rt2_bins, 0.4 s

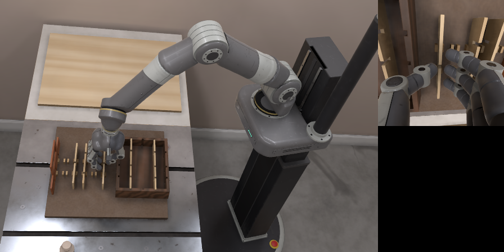R 655 -27 947, 9 -2 -100, 97 -22 9, 11, tips 0 -19 176, 30 16 178, 0 16 179, -30 16 178. Base. Camera 855 967 2384, -30 -58 -76, -95 28 16

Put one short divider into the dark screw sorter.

0 128 128 116 128 128 128 253 128 132 128 128 124 128 128 123 128 128 124 128 128 128 128
